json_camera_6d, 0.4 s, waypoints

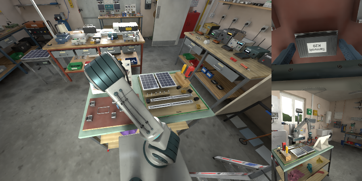R -96 141 798, 0 66 76, 99 -10 9, 103. Base. Camera 737, 0 -65 -76
{"arm": {"position": [-0.096, 0.141, 0.798], "rotation": [-0.133, -0.749, 0.649, 0.991, -0.099, 0.089], "gripper": 0.103}, "base": [0.000, 0.000, 0.000]}

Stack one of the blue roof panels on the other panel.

{"arm": {"position": [-0.096, 0.130, 0.784], "rotation": [-0.134, -0.749, 0.649, 0.991, -0.099, 0.089], "gripper": 0.103}, "base": [0.000, 0.000, 0.000]}
